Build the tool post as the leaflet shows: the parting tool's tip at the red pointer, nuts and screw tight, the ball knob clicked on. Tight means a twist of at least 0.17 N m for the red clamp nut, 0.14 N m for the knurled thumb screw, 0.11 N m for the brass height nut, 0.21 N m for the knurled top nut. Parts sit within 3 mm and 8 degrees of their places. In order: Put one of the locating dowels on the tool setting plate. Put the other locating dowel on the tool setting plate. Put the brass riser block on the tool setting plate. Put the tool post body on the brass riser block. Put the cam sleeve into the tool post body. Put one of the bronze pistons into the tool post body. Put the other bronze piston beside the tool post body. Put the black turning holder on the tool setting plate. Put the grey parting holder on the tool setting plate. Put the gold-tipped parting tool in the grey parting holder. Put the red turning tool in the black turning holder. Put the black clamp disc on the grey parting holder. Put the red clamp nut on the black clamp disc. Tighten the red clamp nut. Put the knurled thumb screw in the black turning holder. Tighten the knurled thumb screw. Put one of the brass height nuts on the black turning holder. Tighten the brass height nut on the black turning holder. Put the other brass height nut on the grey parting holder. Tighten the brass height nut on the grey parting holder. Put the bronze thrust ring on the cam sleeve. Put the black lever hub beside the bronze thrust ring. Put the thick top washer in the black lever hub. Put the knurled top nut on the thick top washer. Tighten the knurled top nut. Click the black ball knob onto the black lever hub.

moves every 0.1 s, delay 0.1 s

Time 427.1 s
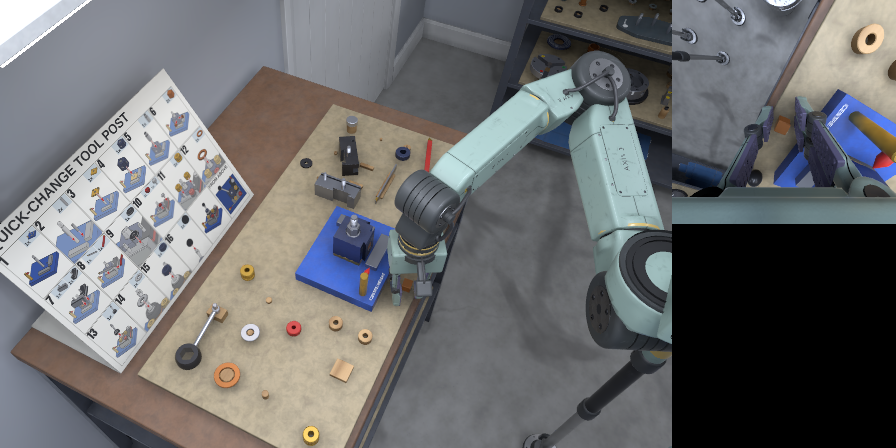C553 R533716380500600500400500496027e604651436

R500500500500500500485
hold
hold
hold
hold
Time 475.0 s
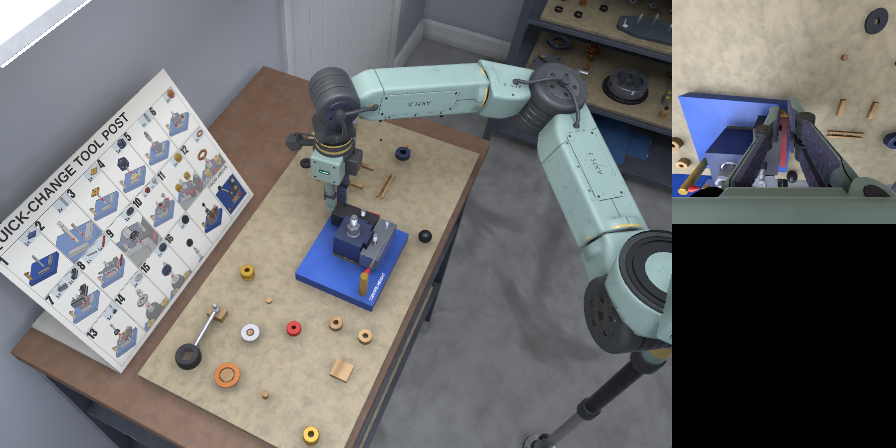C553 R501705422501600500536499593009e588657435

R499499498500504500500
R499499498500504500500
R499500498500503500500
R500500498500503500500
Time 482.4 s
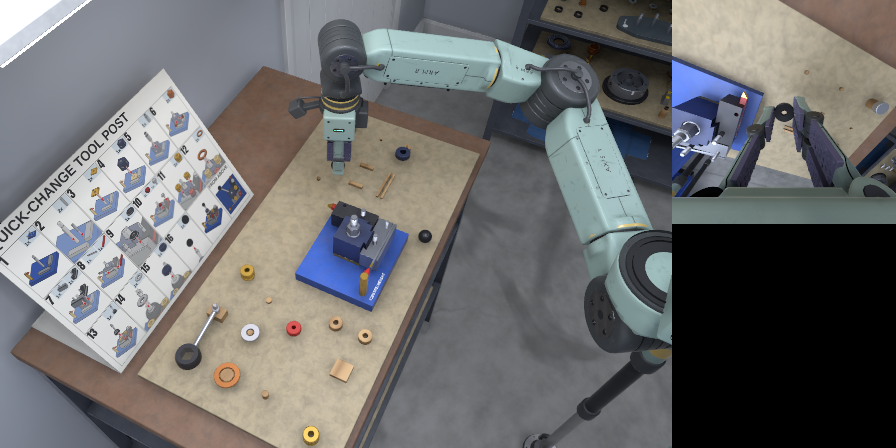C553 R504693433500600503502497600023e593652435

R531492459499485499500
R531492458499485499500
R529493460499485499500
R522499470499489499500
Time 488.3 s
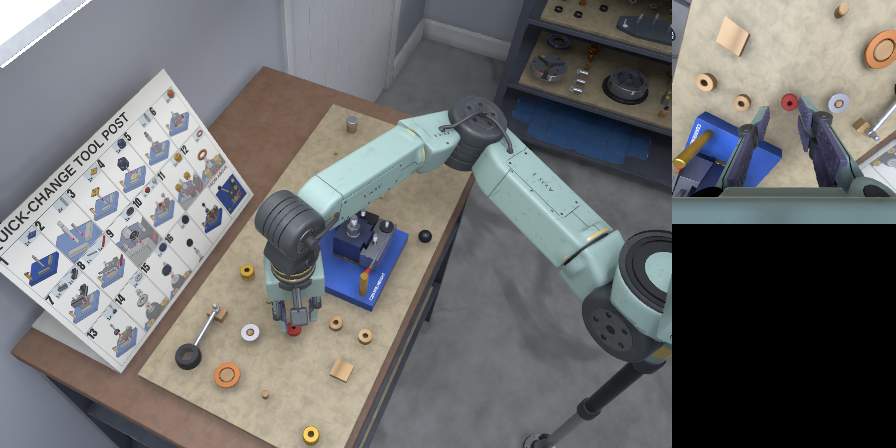C553 R485709363500600500401500485037e555661420

R498504498
R500501500500500500500
hold
hold
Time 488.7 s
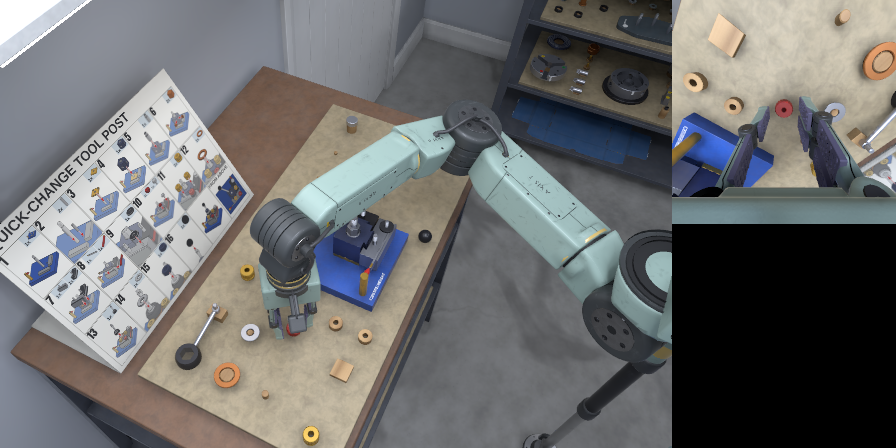C553 R484710362500600500402500481037e553663419

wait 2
R500502500
R500504500
R500507500
R500509500
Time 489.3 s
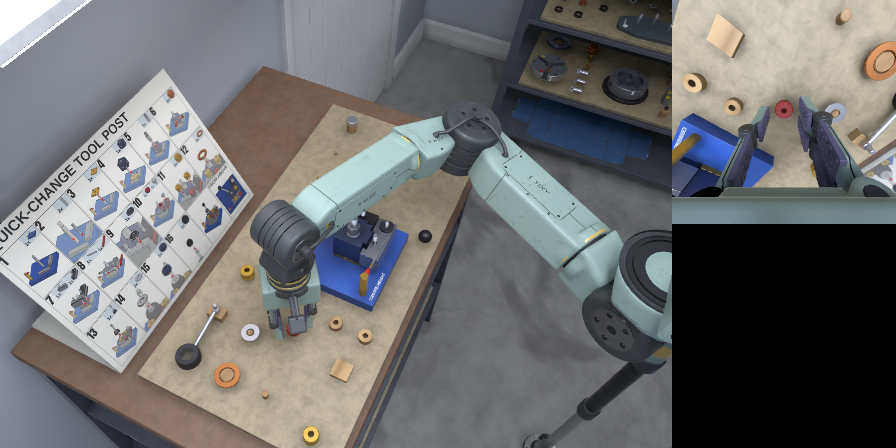C553 R484711362500600500402500481037e553663419

R500508500
R500505501
hold
hold
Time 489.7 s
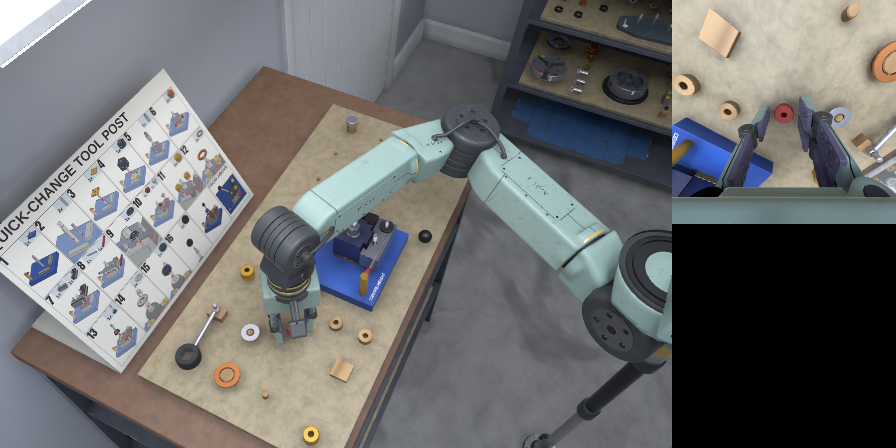C553 R484714362499600500402500481037e553665420

R500500500500500500477
hold
hold
hold
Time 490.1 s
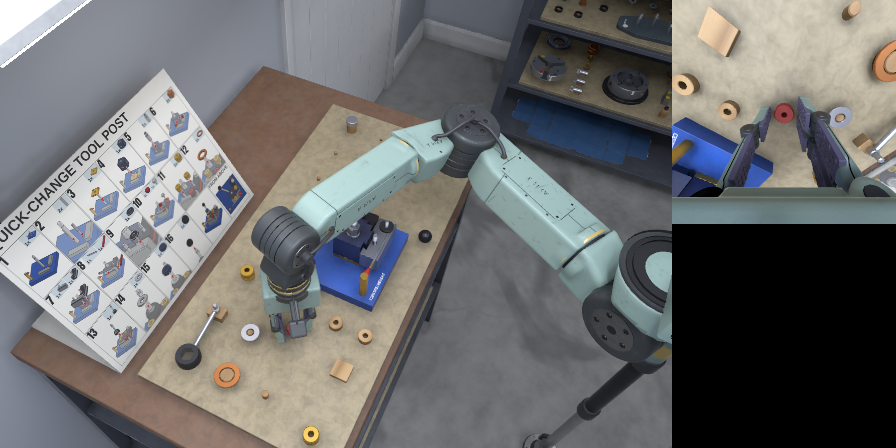C553 R484715362499600500402500481030e553665420

hold
hold
hold
hold
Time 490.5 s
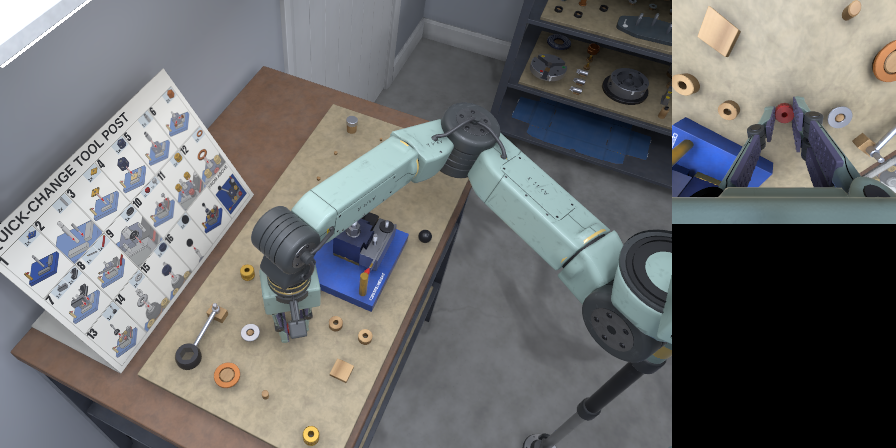C553 R484715362499600500402500481021e553665420

hold
hold
R500493500
R500484500
R502472502500497500500
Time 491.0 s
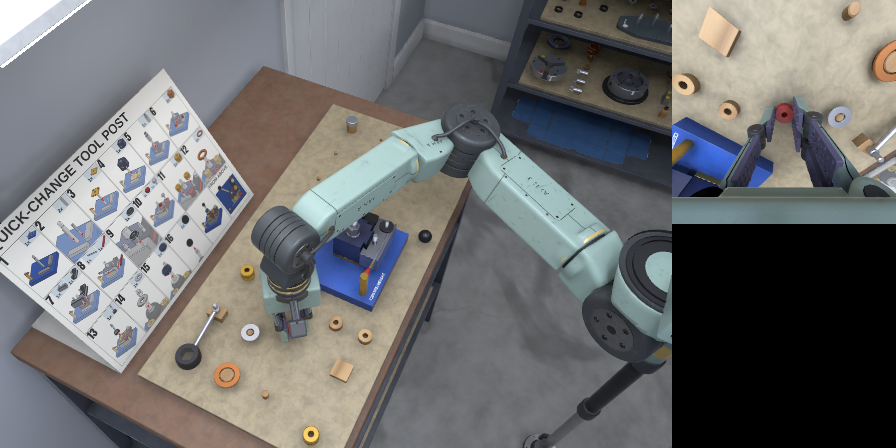C553 R484714362500600500402500481021e553664420

R506465507500493500500e509477501
R515466517500483500500e521475509
R524470526500473500500e528485516
R529474532500468500500e535488519
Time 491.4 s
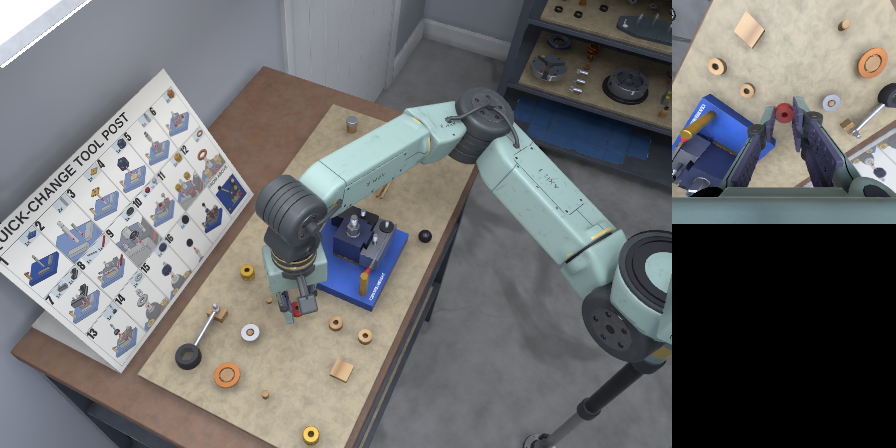C553 R489698367499600500407499463021e561655423

R531475534500465499500e539486518
R532476535500464499500e538491516
R532475536500463499500e541489514
R533475537501463499500e541490512
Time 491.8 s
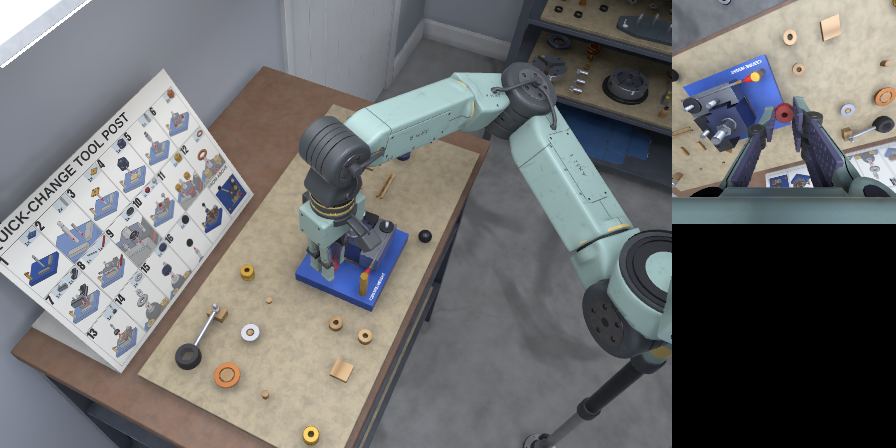C553 R503687382498600499439498421021e579650430

R532476535501464499500e540489509
R531478535500464499500e538493507
R530480534500465499500e538493505
R525492527500472500500e530500505
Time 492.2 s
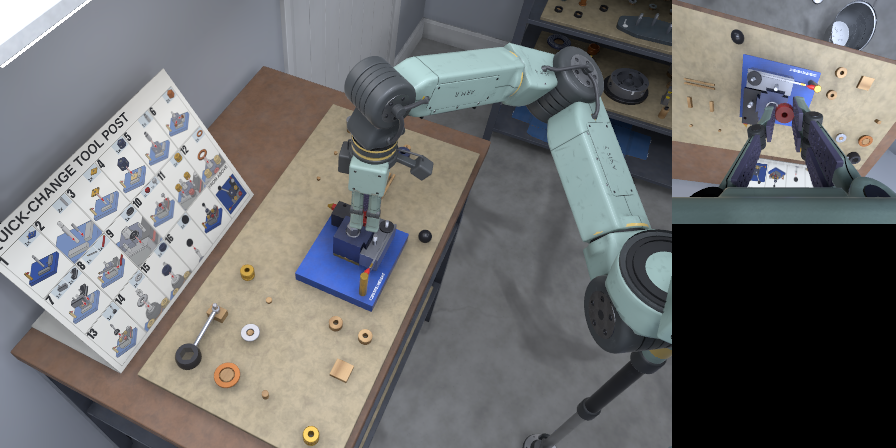C553 R515678395499600499483499401021e593647433

R518506519501480500500
R509523511501488499500
R503533505500495499500
R501533502e509509503
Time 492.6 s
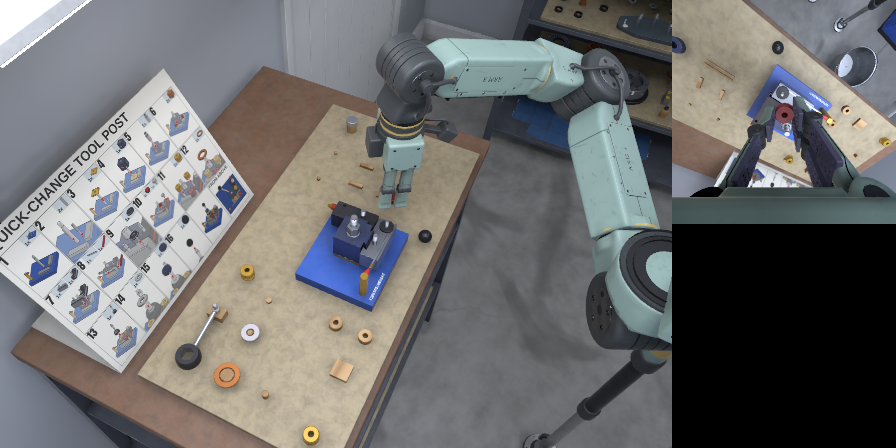C553 R524682404500600499516499401021e603653436

R501525501e512495499
R501513500e508495499
R500506500
hold
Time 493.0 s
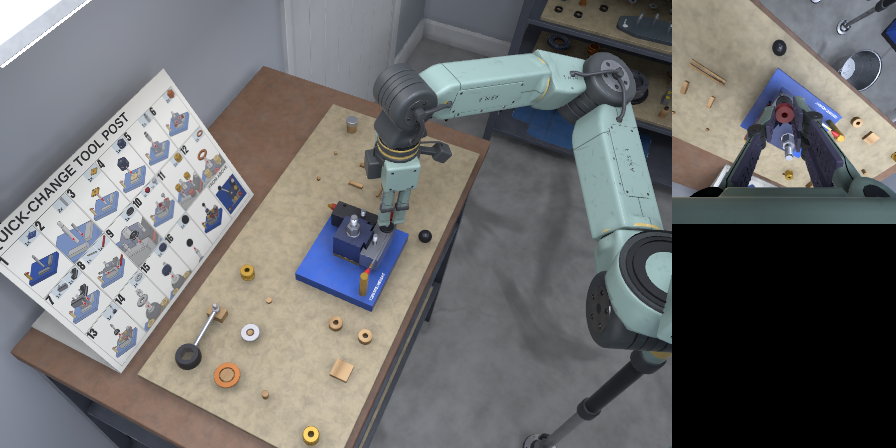C553 R524691405500600499516499401021e606652436

hold
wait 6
R500501500
R500503500
R500504500
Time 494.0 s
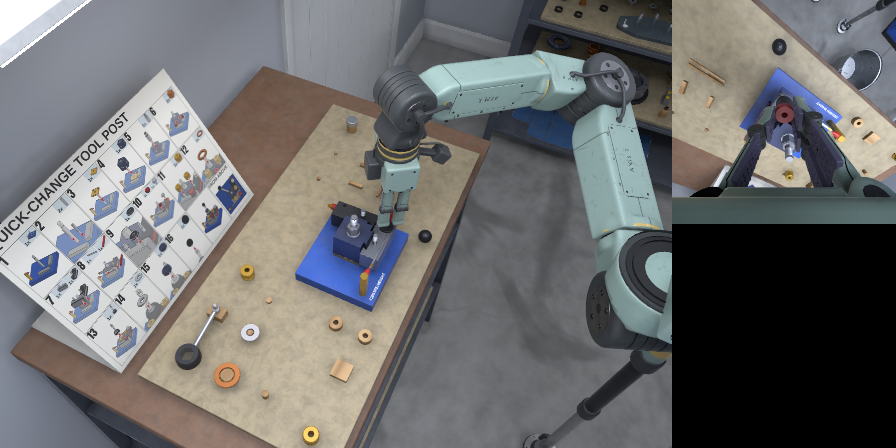C553 R524691405500600499516499401021e606653436

R500505500
R500505500
R499506500
R499506500
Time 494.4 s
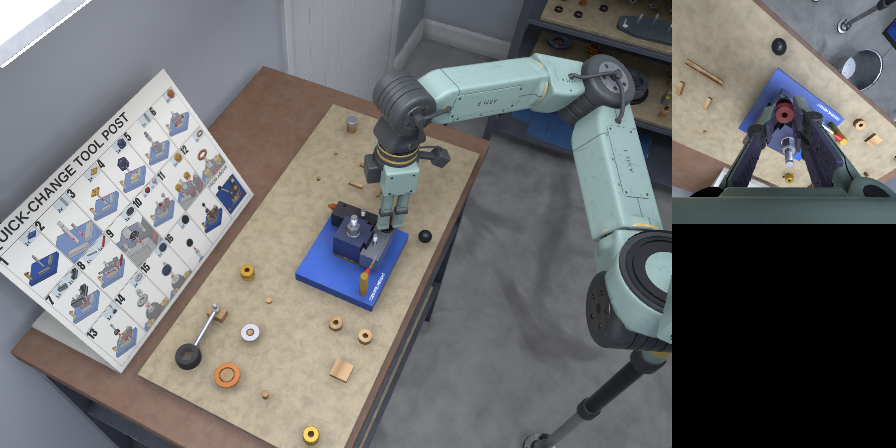C553 R524693405500600499516499401021e606654436

R500505500
hold
R500501500
hold
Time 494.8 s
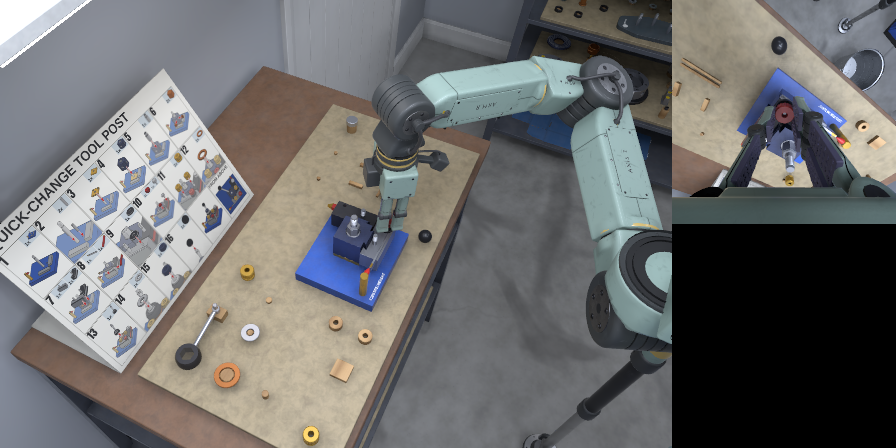C553 R524695405500600499516499401021e606655437

hold
R500501500500524500500
R500501500500548499500
R500501500500557499500e507475492
R500501500500556500500
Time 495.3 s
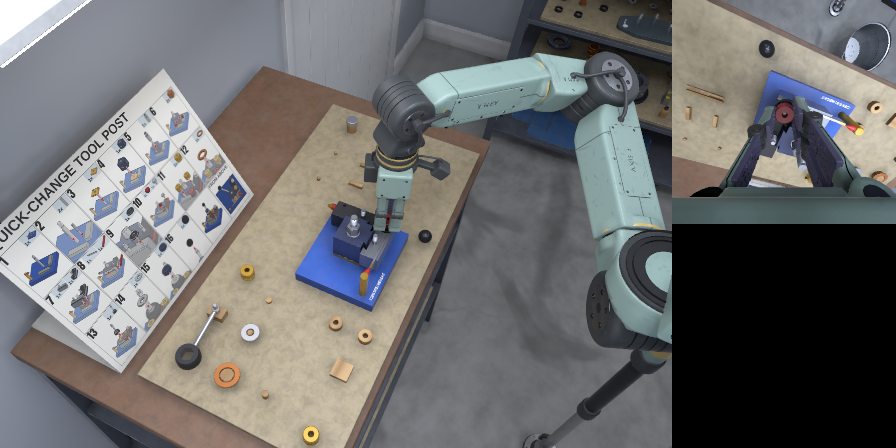C553 R524695405500600499481499402021e607651436

R500501500500557500500e504490496
R500501499500558500500e502495498
R500501499500556500500e501499500
R500501499500556500500e500500500
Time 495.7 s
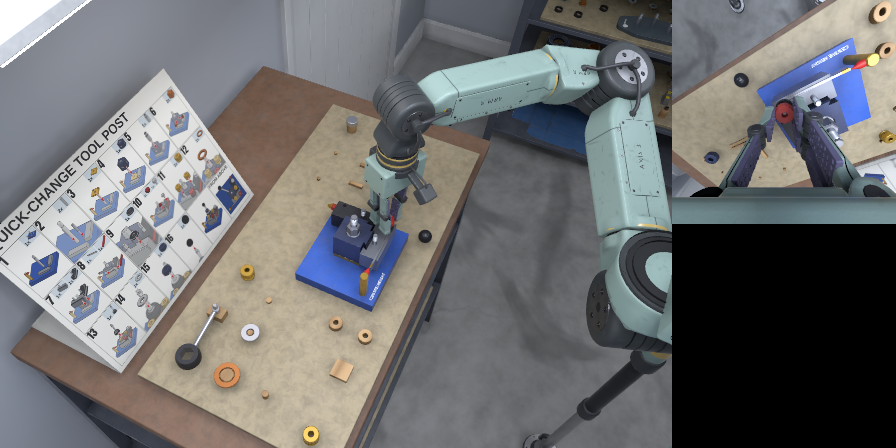C553 R524695405500600500408500460021e610644433

R500501500500557500500e500501500
R500501499500557500500e499502501
R499501499500558500500e500499500
R499501500500557500500e499502501
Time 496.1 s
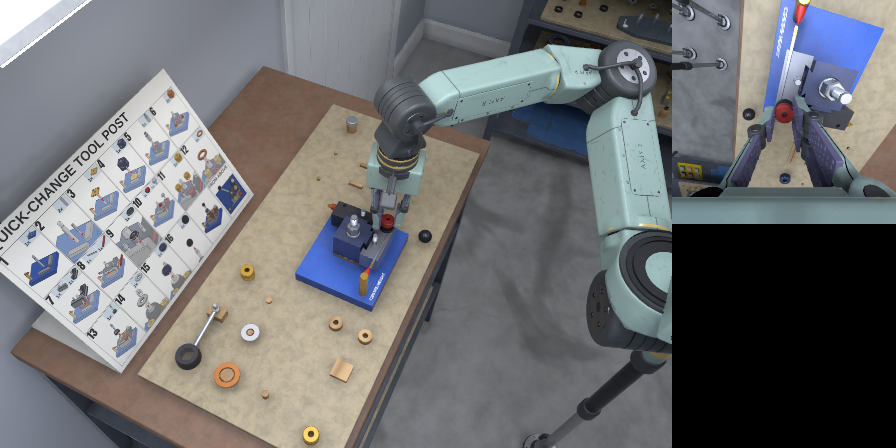C553 R524695405500600500406500534021e610644433

R499501500500557500500e500501500
R499501500500557500500e499502501
R499501500500558500500e499502501
R499501500500557500500e500500500
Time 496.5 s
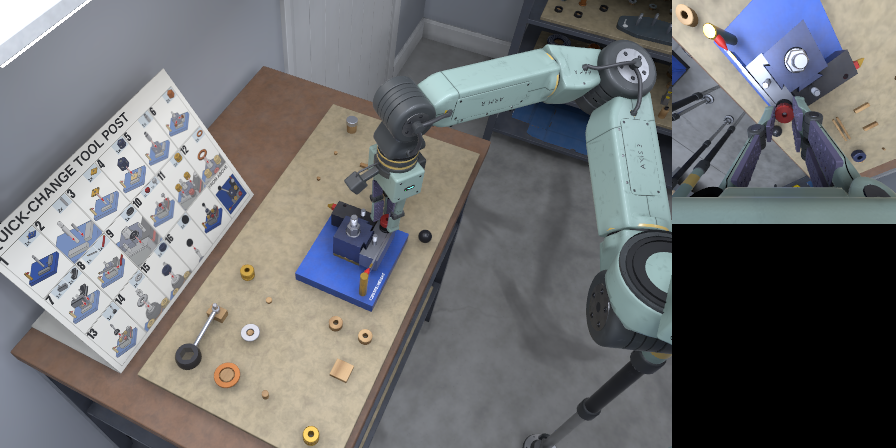C553 R524696404500600500464500593021e609644433

R499501500500557500500e499503501
R499501500500557500500e500499500
R499501500500558500500e500499500
R500501500500557500500e501497499
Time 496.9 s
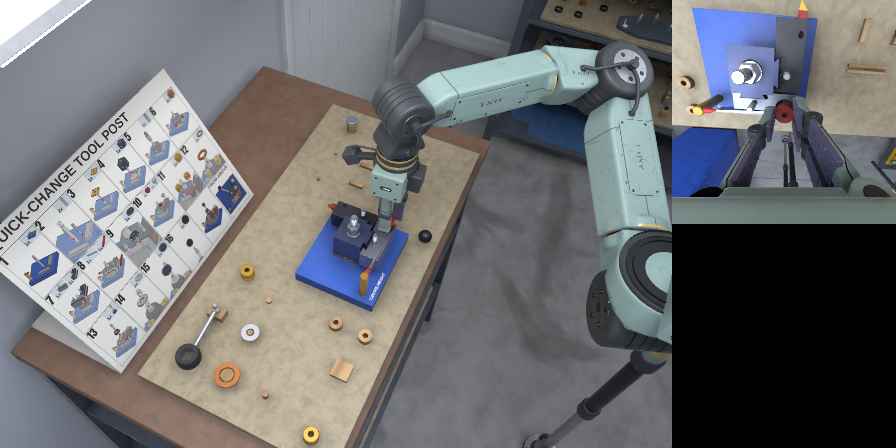C553 R524696404500600500548500588021e609644433

R500501500500557500500e499503501
R499501500500556500500e499502501
R499501500500556500500e499501500
R500501500500557500500e499503501
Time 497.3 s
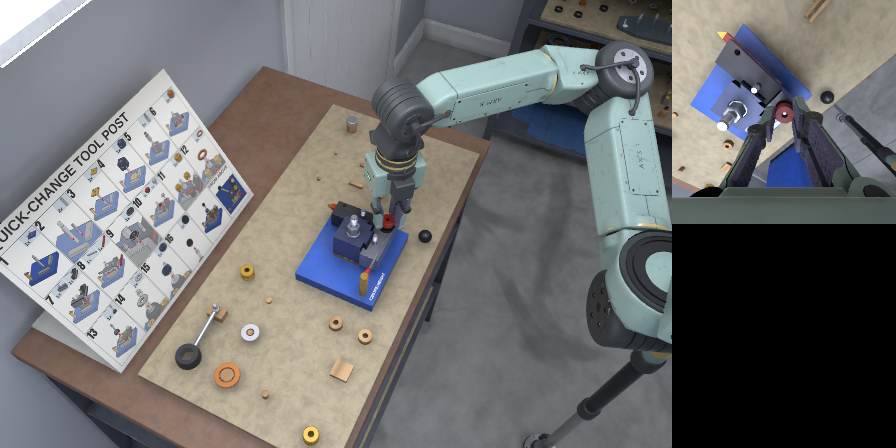C553 R524696404500600500598500520021e609644433

R500501500500556500500e500500500
R500501500500554500500
R500501500500545500500
R500501500500532500510e502488494
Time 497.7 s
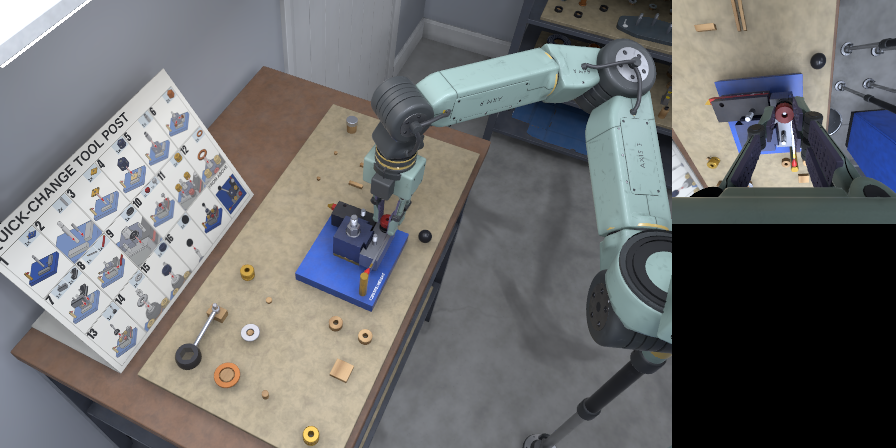C553 R524696405500600500579500439021e609642432

R500501500500518500509
R500501500500506500500
hold
hold
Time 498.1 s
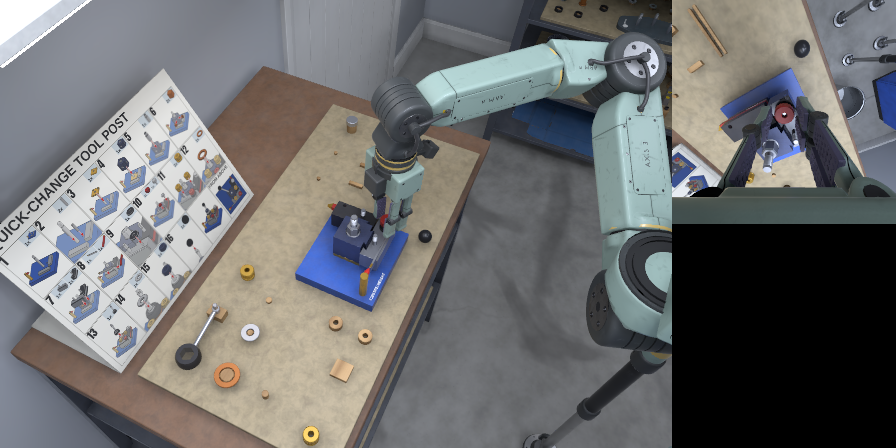C553 R524696405500600500557500418030e610639431

hold
R500500500500476500500
R500500500500452500500
R499500500500444500500
R499500500500442500500e492526510
